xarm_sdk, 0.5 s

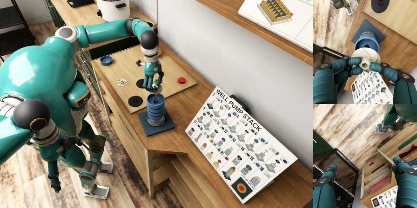R 254 -360 1135, 0 -1 -100, 0 100 -1, 126, tips 0 -75 146, 12 74 147, -12 74 147. L 480 68 1060, 11 -12 -99, 48 87 -6, 14, tips 0 18 129, 12 -15 131, -12 -12 130. Base. Camera 558 -613 1730, -7 66 -75, 99 10 -1
right.set_servo_cartesian([253.8, -359.8, 1135.1, -179.7, 0.1, 179.8])
right.set_gripper_position(850)
right.move_thumb(0.0, -74.9, 145.6)
right.move_index(11.5, 73.6, 146.7)
right.move_middle(-11.5, 73.6, 146.7)
left.set_servo_cartesian([479.8, 68.2, 1060.1, -176.7, 8.9, 151.7])
left.set_gripper_position(96)
left.move_thumb(0.0, 18.0, 129.4)
left.move_index(11.5, -15.0, 130.6)
left.move_middle(-11.5, -11.8, 129.9)
base.move(0.0, 0.0, 0.0)

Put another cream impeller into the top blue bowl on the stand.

right.set_servo_cartesian([253.9, -359.7, 1135.1, -179.6, 0.0, 179.8])
left.set_servo_cartesian([481.3, 68.0, 1040.1, -175.9, 10.3, 154.4])
left.set_gripper_position(1)
left.move_thumb(0.0, 14.5, 127.8)
left.move_index(11.5, -11.2, 128.7)
left.move_middle(-11.5, -10.5, 129.8)
base.move(-0.1, 0.1, 0.0)
